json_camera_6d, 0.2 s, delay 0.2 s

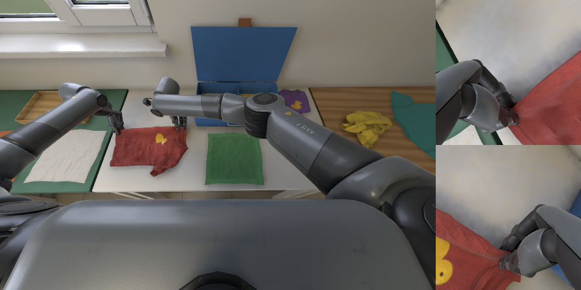R -193 -87 708, 1 84 54, -1 -54 84, 0, tips 15 38 124, 24 52 125, 6 54 126, -13 48 121. L -472 -70 698, 1 84 54, 1 54 -84, 0, tips 16 -36 125, 24 -51 125, 6 -52 126, -13 -48 121. Base. Head 0 63. Camera 626, 0 -45 -89
{"right": {"position": [-0.193, -0.087, 0.708], "rotation": [-1.000, 0.017, -0.001, -0.010, -0.541, 0.841], "gripper": 0.000, "thumb": [0.015, 0.038, 0.124], "index": [0.024, 0.052, 0.125], "middle": [0.006, 0.054, 0.126], "ring": [-0.013, 0.048, 0.121]}, "left": {"position": [-0.472, -0.070, 0.698], "rotation": [1.000, -0.010, 0.006, 0.010, 0.542, -0.840], "gripper": 0.000, "thumb": [0.016, -0.036, 0.125], "index": [0.024, -0.051, 0.125], "middle": [0.006, -0.052, 0.126], "ring": [-0.013, -0.048, 0.121]}, "base": [0.000, 0.000, 0.000], "head": [-0.002, 1.099]}

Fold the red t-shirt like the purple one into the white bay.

{"right": {"position": [-0.194, -0.093, 0.719], "rotation": [-1.000, 0.015, -0.003, -0.010, -0.545, 0.838], "gripper": 0.000, "thumb": [0.021, 0.073, 0.108], "index": [0.022, 0.034, 0.116], "middle": [0.006, 0.039, 0.119], "ring": [-0.013, 0.048, 0.121]}, "left": {"position": [-0.472, -0.075, 0.710], "rotation": [1.000, -0.009, 0.007, 0.011, 0.546, -0.838], "gripper": 0.000, "thumb": [0.021, -0.072, 0.108], "index": [0.022, -0.030, 0.115], "middle": [0.006, -0.041, 0.120], "ring": [-0.013, -0.048, 0.121]}, "base": [0.000, 0.000, 0.000], "head": [-0.002, 1.099]}
